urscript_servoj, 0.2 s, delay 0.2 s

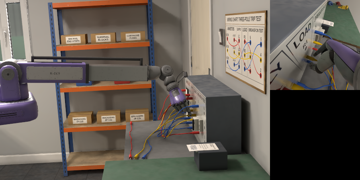R joints 8 85 273 -34 -71 121, 864 -213 942, 48 -1 -88, -35 -92 -18, 9, tips 15 27 122, 15 68 123, 7 34 80, -9 30 75, -18 31 66. Torso joints 697. Base. Camera 26 -1797 1391, 33 93 -18, 94 -34 -5
servoj([0.1369, 1.4852, 0.273, -0.5998, -1.2473, 2.1185])
rq_move(230)
set_thumb([0.015, 0.027, 0.122])
set_index([0.015, 0.068, 0.123])
set_middle([0.007, 0.034, 0.080])
set_ring([-0.009, 0.030, 0.075])
set_little([-0.018, 0.031, 0.066])
set_torso([0.697])
set_base([0.000, 0.000, 0.0000])

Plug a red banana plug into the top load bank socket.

servoj([0.1233, 1.4955, 0.172, -0.5694, -1.1421, 1.9541])
set_middle([0.006, 0.036, 0.085])
set_ring([-0.008, 0.031, 0.077])
set_little([-0.018, 0.033, 0.071])
